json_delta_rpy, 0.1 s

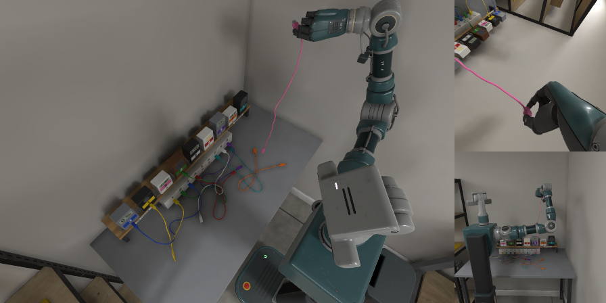R 433 -447 735, 88 -32 -35, 35 94 1, 5, tips 14 33 124, 16 62 125, 7 45 63, -10 43 56, -22 42 51. Base. Camera 174 254 1119, 34 -43 -83, -79 -62 0

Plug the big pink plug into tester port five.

{"arm": {"grip": 0.00}}
